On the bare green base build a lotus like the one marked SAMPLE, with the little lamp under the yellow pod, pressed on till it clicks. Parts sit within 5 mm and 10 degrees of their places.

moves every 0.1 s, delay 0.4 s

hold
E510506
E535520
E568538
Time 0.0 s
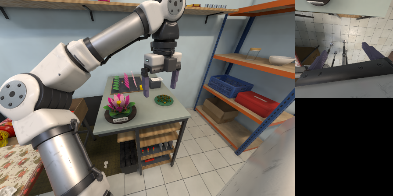C534 R511546332499600500586501551110e440531297 E470533

E595552
E603556
E588549
E557532
hold
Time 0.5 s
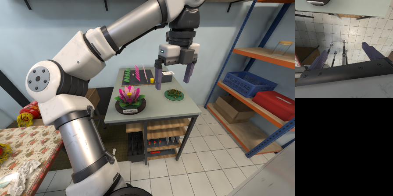C537 R522545331499600500591501542110e448530304 E476537

hold
hold
hold
hold
hold
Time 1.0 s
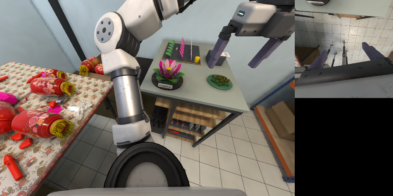C550 R560541316499600500600501502110e482525321 E500550

hold
B500499501
B500497501
B500494502
B499492503
B499490505
B499488506
B500485506
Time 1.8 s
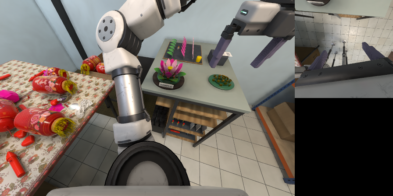C550 R561541316499600500600500501110e482525321 E500550

B500483507
B499481508
B499479509
B499477510
B499475511
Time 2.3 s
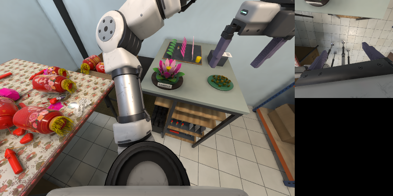C550 R561541316500600500600500501110e482525321 E500550

B499474512
B499472512
B499469513
B498467514
B498466515
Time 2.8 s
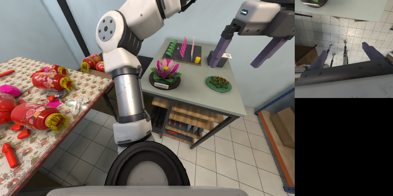C550 R561541316499600500600501501110e482525321 E500550

B498465515
B499463516
B499461517
B499460518
B498459518
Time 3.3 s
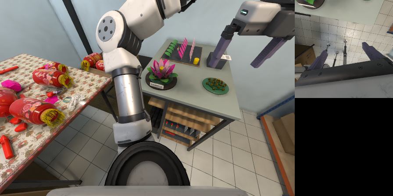C550 R561541316499600500600501501110e481525321 E500550

B498457518
B498456519
B499455520
B499455520
B498454520
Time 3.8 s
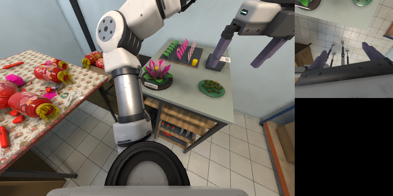C550 R561541316499600500600500501110e482525321 E500550

B498453520
B498452521
B499451521
B498451521
B498451521
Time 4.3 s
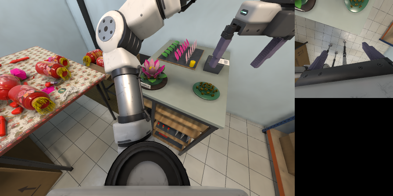C550 R561541316499600500600501501110e481525321 E500550

B498451521
B499451522
B499450522
B498450521
B498451521
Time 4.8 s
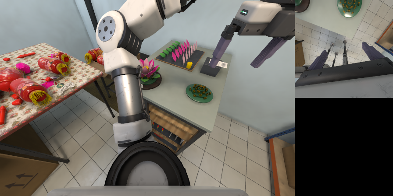C550 R561541316499600500600501501110e481525321 E500550

B498452521
B499452521
B498452521
B498452521
B498453520
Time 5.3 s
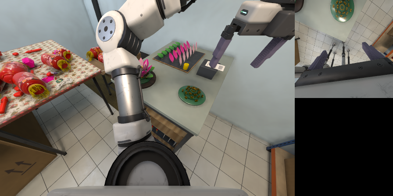C550 R561541316499600500600501501110e481525321 E500550

B499454520
B499455519
B498456519
B498458518
B498459518
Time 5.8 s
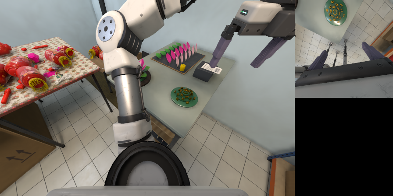C550 R561541316499600500600501501110e481525321 E500550

B499460518
B499461517
B499462516
B498464515
B498466515
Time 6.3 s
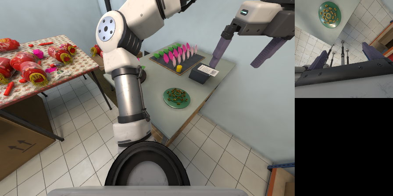C550 R561541316499600500600501501110e481525321 E500550

B499468514
B499469514
B499471513
B499473512
B499475511
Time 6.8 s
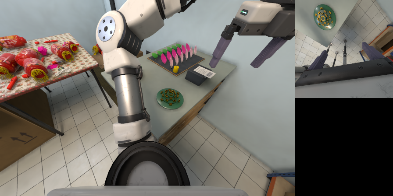C550 R561541316499600500600501501110e482525321 E500550

B499476510
B499478509
B499481508
B499484507
B499486507
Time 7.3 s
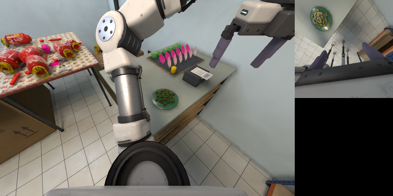C550 R561541316499600500600501501110e482525321 E500550

B499487506
B499489505
B500492503
B500494502
hold
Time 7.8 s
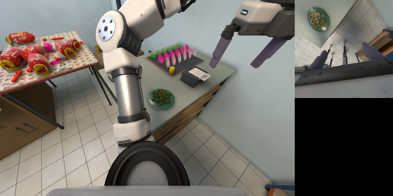C550 R561541316499600500600501501110e482525321 E500550

hold
B500498501
B501496503
B502493504
B502490505
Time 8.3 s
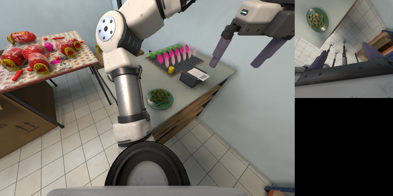C550 R561541316499600500600501501110e482525321 E500550

B503487507
B503485509
B504482510
B505480511
B506477513
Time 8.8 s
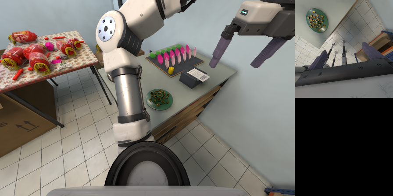C550 R561541316500600500600500501110e482525321 E500550

B506475514
B507472516
B507470517
B508468518
B508466519
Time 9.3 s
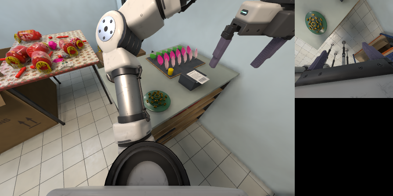C550 R561541316499600500600501501110e482525321 E500550

B509464520
B509463522
B510461522
B510459523
B511457524
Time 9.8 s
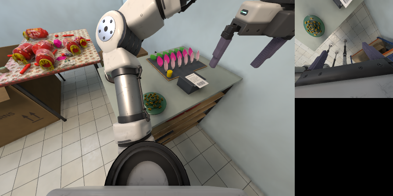C550 R561541316500600500600500501110e482525321 E500550

B511456525
B511455526
B512455526
B512454526
B512453527
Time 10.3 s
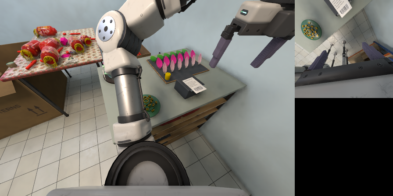C550 R561541316499600500600501501110e481525321 E500550

B512452527
B512452527
B512451527
B512451528
B513451528
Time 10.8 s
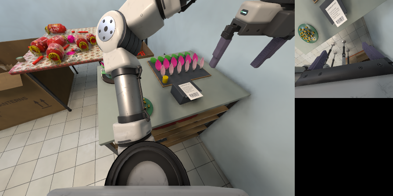C550 R561541316499600500600501501110e481525321 E500550

B513452527
B512453527
B512453527
B512454527
B511454526
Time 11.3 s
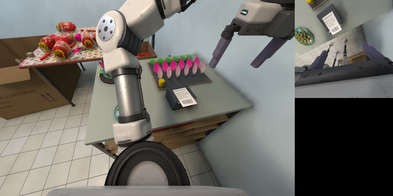C550 R561541316499600500600501501110e481525321 E500550

B511456525
B511457524
B511458524
B510459523
B509461522
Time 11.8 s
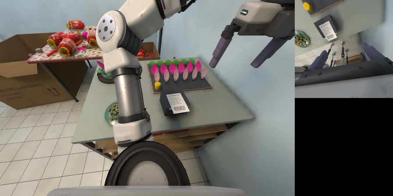C550 R561541316499600500600501501110e481525321 E500550

B509463521
B509465520
B508467519
B507469517
B507471516
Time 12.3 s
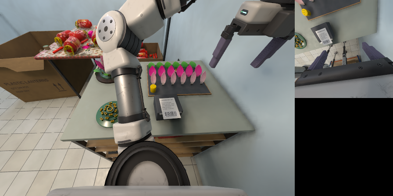C550 R561541316499600500600501501110e481525321 E500550

B507473515
B506476514
B505478513
B504481511
B504483509
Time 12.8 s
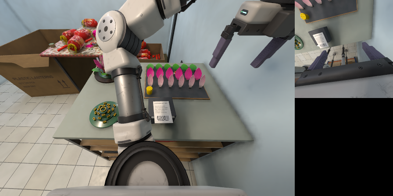C550 R561541316499600500600501501110e482525321 E500550

B504486508
B503489507
B502492505
B501494503
hold
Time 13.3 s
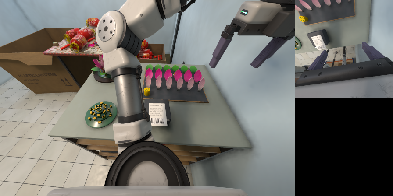C550 R561541316499600500600501501110e482525321 E500550

hold
hold
hold
Re498496498
R500501500e497495499
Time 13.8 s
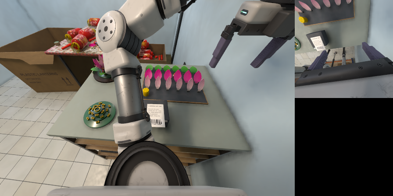C550 R561541316499600500600501501110e482525321 E500550

Re496494501
Re496494503
Re496492504
Re495490504
Re495489505
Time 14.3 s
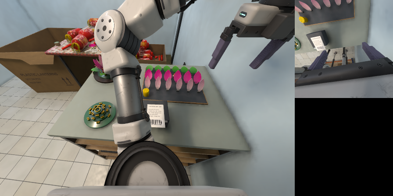C550 R561542316499600500600501501110e482525321 E500550

R500501500e495489505
Re495489505
Re495488504
Re495488504
Re496488504
